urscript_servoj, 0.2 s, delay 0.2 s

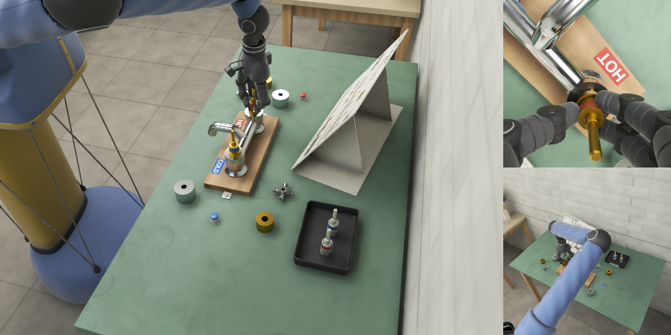R joints 114 18 -116 99 -66 21 41, 762 2 118, -3 5 -100, -64 77 6, 13, tips 0 -18 176, 15 17 178, -15 17 177. Torso joints 650. Base. Camera 977 -978 894, -16 68 -72, 98 20 -3
servoj([1.9832, 0.3205, -2.0246, 1.7303, -1.1546, 0.3722, 0.7080])
rq_move(234)
set_thumb([0.000, -0.018, 0.176])
set_index([0.015, 0.017, 0.178])
set_middle([-0.015, 0.017, 0.177])
set_torso([0.650])
set_base([0.000, 0.000, 0.0000])

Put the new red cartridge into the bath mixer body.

servoj([1.9837, 0.3229, -2.0221, 1.7301, -1.1571, 0.3738, 0.7146])
rq_move(222)
set_thumb([0.000, -0.022, 0.176])
set_index([0.015, 0.021, 0.178])
set_middle([-0.015, 0.021, 0.178])
set_base([0.000, 0.000, 0.0003])
